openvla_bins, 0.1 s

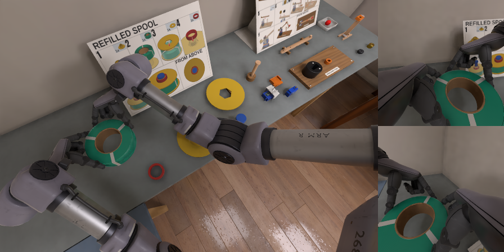R -263 -2 571, -6 82 58, -98 -14 10, 77, tips 7 -19 120, 26 102 126, 5 43 69, -12 41 61, -27 38 55. L -306 72 539, 42 4 91, 66 68 -33, 80, tips 7 21 119, 26 -105 124, 5 -43 69, -11 -41 61, -27 -38 55. Base. Camera 646, -1 -40 -92

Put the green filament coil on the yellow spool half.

128 128 128 128 128 128 163 128 128 128 128 128 128 128 128 128 128 128 128 128 128 128 128 128 128 128 128 128 173 128 128 128 128 128 128 128 128 128 128 128 128 128 128 128 120 120 128
